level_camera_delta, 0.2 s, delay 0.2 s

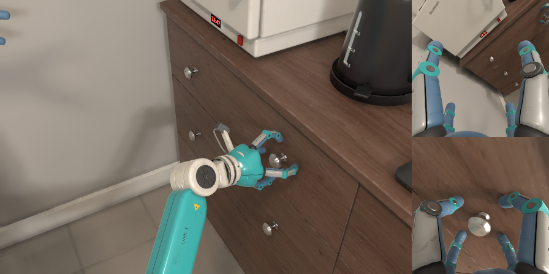R 129 593 636, 77 30 56, 62 -17 -76, 77, tips 0 -41 123, 42 0 120, 0 49 121, -42 0 123. L -409 299 771, 84 29 45, 49 -5 -87, 126, tips 0 73 123, 73 0 123, 0 -73 123, -73 0 123. Camera 671, -2 64 77, 100 3 0

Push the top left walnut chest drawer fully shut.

R505499499500500500508t500500500i524500501m500507502r501500500 L501500500
